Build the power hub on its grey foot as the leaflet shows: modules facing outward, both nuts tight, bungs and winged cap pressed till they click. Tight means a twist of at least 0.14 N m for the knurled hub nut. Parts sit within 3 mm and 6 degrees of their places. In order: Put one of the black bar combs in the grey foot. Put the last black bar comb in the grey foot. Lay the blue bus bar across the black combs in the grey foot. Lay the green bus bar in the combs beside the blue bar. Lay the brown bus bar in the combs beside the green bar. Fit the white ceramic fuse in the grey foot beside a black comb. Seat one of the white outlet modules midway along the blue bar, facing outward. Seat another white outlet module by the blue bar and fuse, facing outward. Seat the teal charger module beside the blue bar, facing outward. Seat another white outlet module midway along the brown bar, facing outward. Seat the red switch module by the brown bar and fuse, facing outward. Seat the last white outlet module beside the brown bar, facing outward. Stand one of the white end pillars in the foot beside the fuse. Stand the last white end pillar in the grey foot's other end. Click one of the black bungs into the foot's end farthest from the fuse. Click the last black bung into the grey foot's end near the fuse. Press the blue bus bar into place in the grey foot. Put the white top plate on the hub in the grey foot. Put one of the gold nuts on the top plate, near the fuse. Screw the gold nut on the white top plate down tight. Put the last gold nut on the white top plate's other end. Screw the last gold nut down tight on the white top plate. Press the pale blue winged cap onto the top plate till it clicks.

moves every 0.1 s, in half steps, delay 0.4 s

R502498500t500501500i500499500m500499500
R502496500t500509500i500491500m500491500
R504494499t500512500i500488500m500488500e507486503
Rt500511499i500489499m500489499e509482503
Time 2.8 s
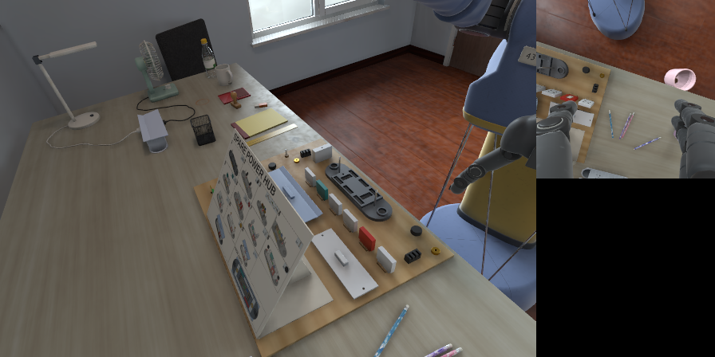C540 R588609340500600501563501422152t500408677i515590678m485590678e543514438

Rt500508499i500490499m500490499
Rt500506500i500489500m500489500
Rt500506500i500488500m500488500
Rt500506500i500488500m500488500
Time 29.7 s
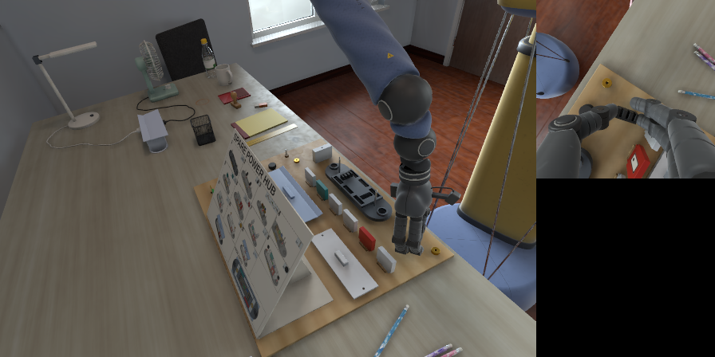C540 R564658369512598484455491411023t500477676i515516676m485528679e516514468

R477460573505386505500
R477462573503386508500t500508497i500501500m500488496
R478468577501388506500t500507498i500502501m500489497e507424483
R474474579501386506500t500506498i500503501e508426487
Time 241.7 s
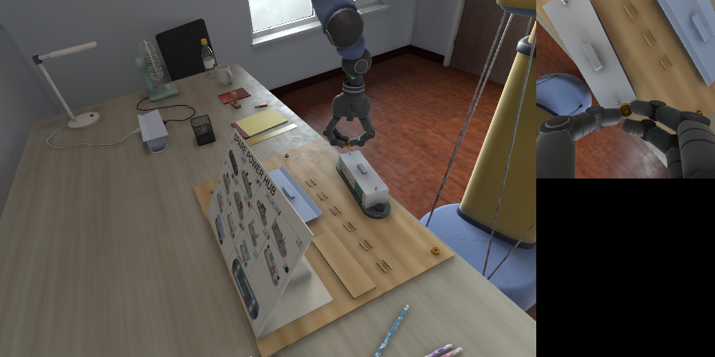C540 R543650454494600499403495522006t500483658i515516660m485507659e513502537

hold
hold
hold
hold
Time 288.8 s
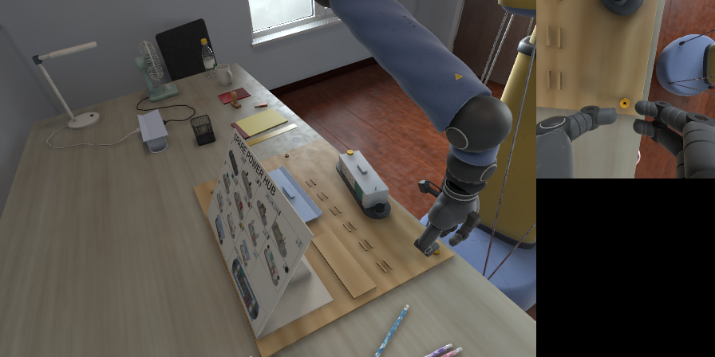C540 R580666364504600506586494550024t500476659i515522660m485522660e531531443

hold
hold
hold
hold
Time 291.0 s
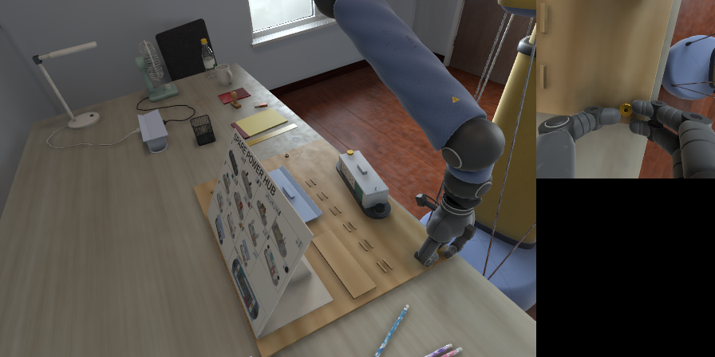C540 R580673364503600505586495551012t500482659i515517661m485515660e533535442

Rt500502500i500498499m500500499
Rt500505499i500496499m500499499
Ri500496499m500499499
Rt500504499
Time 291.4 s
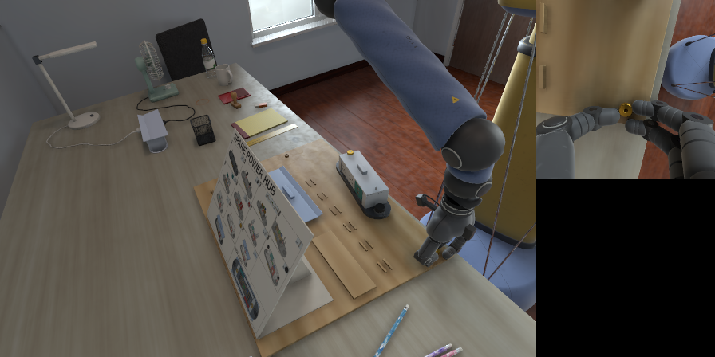C540 R580674364503600506586495551011t500480658i515518660m485509660e533535442

Ri500496499
R502492500t500503499m500499499
R502484500500498500500i500495498
R498470511500482500500t500503499m500498500
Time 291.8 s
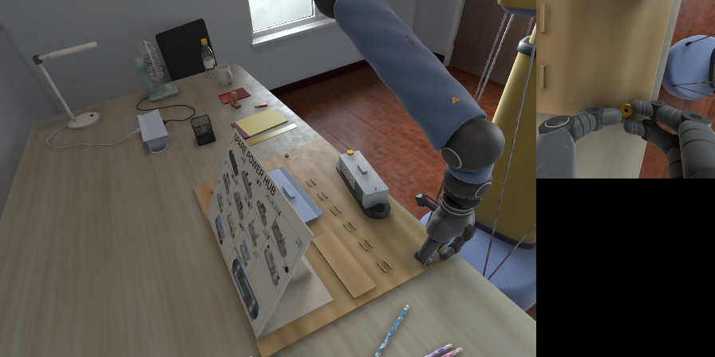C540 R580674364503600506586495551007t500483658i515517660m485508659e533535442

R486458529500452500500
R475452545500424500500e470432515
R469456558500404500500e467426522
R467462562500398500500e468426525
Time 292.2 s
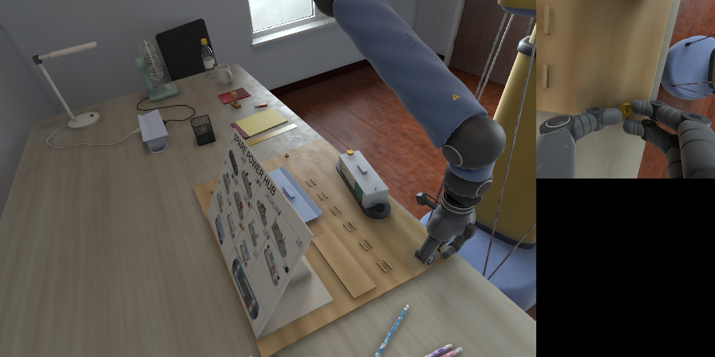C540 R580671364503600506583494555006t500483658i515516660m485507659e531533443

R466466566502398500500t500503499i500495498
R464466565502398500500
R464468565502398500500
R466468562500400500500t500503499m500499500e474436543
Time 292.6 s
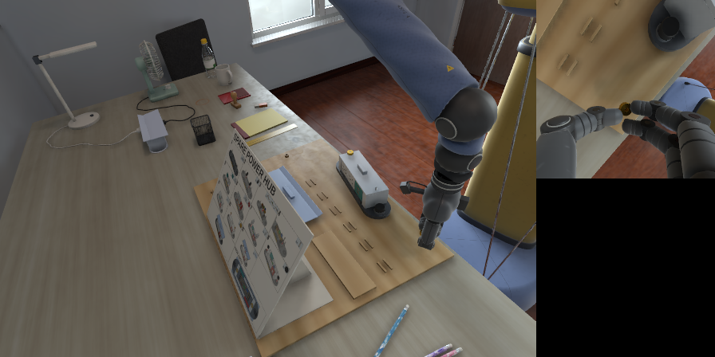C540 R573662376499600505534495594004t500484658i515516660m485506659e525518448

R467468562500402500500e478432540
R467470560500406502500
R469470560502406500500i500493497
R467474560502408500500
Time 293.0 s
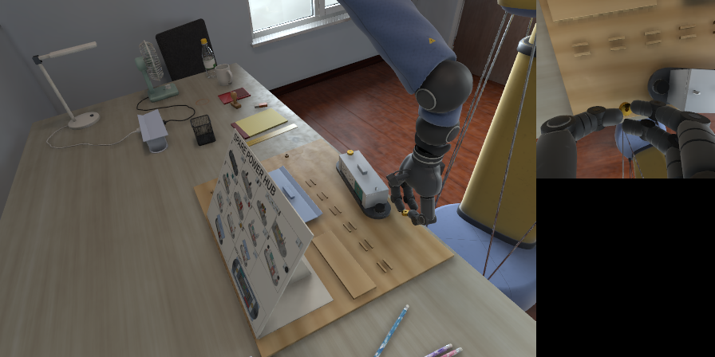C540 R565656389495600504462495592004t500485658i515516661m485505659e519504456

R467476560502410500500
R470490553500424500500
R480512538500450500500
R489522522500474500500
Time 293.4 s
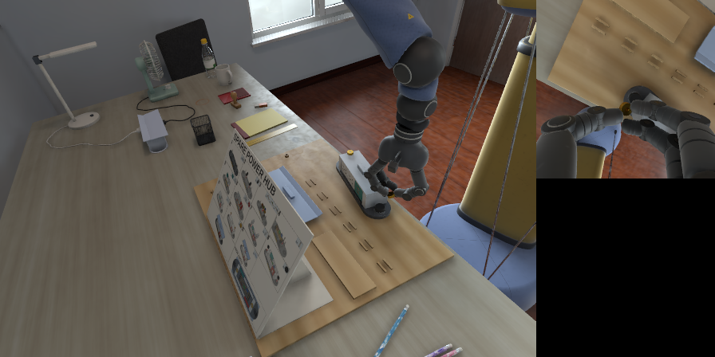C540 R558651402494600500413495548003t500485658i515516661m485505659e514491466

R497514509502490500500e492540536
Re491532532
hold
hold
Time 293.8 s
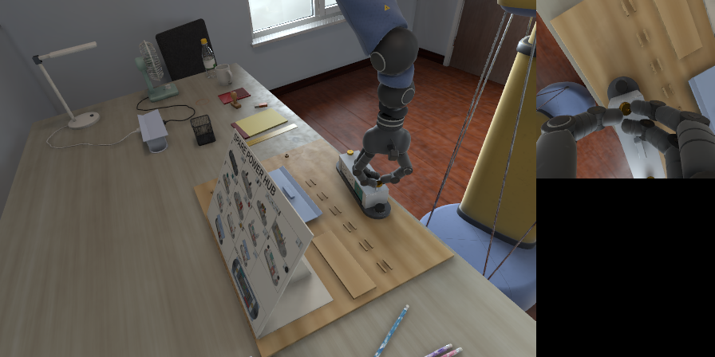C540 R553652410495600497401495510003t500485658i515516661m485505659e512488474

hold
hold
hold
R502504500499500504500e497512507
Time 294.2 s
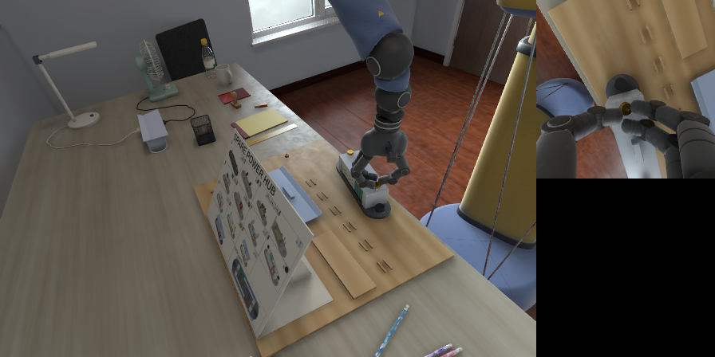C540 R553653411495600498401495509003t500485658i515516661m485505659e512492478

R502508500499500506500e500530510
R504512501e500536512
R502512502e499532516
R502512502e501524508
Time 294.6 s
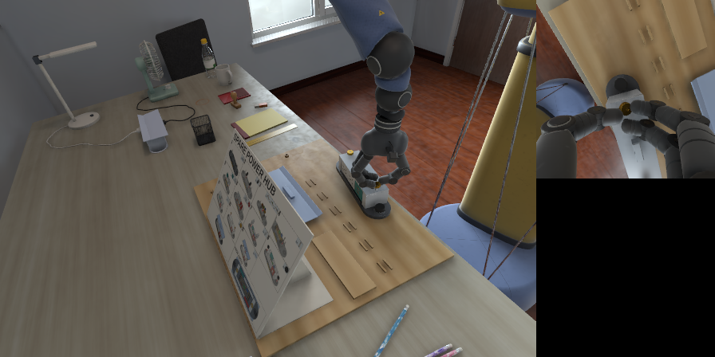C540 R553653410494600498401494509003t500485658i515516661m485505659e512493478

Re501514504
Rt500501501i500493497
hold
hold
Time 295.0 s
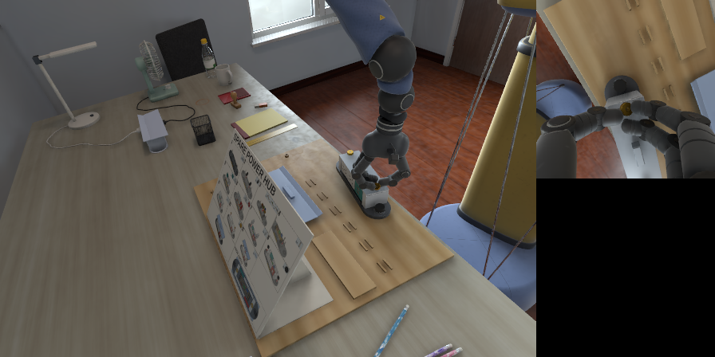C540 R553654410492600497401493509003t500485657i515516661m485505659e511498480

hold
hold
R504494501e498508512
R504486501e497512521
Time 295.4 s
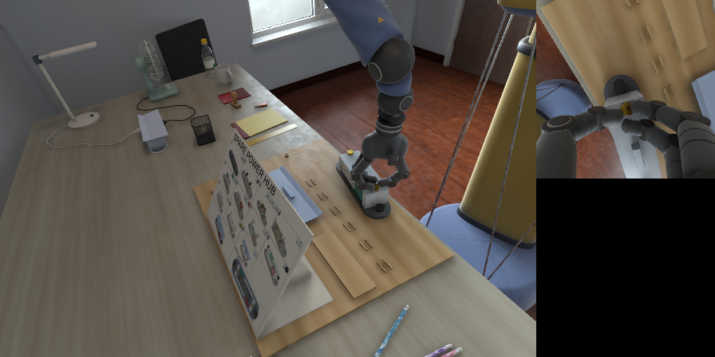C540 R553655410492600497401493509003t500485657i515517661m485505659e511498480

R502480502e498514525
R502478502e499510520
R502484500e498504514
Re499504508
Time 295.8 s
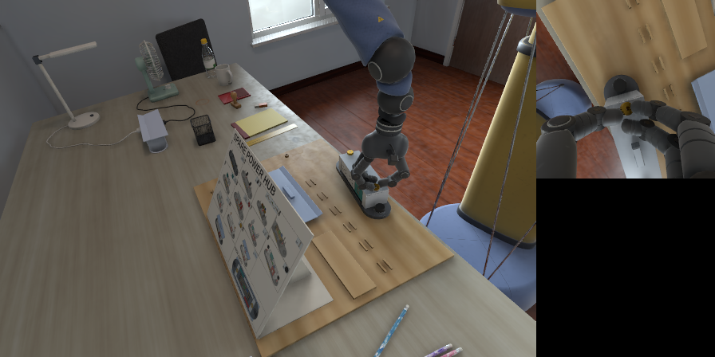C540 R553654410492600498401493509004t500485659i515516661m485505659e511499482

hold
hold
hold
hold
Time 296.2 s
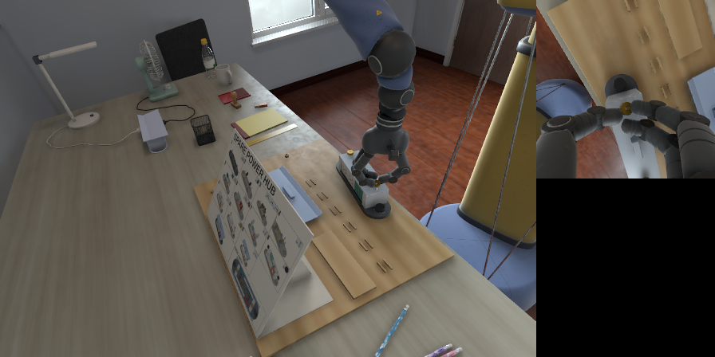C540 R553652411492600498401493509004t500484659i515516661m485505659e511500484

R504496499
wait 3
R502500502496498499500
R502500502489498496500
R503500504487500492500
R505500503486500490500
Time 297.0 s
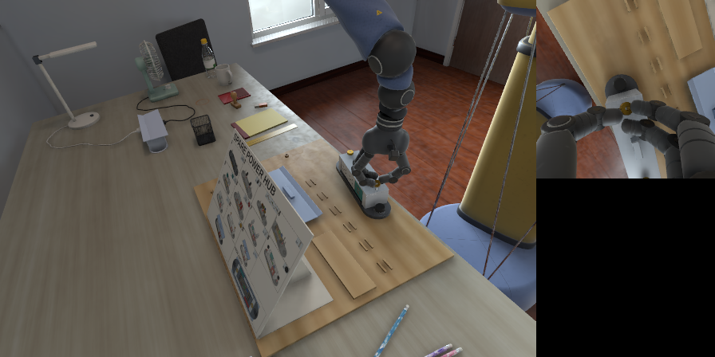C540 R553652411492600498401493509004t500484659i515516661m485505659e511500484

R505502503487500492500
R504502501485500492500
R504504501487500494500
R502506502491500495500
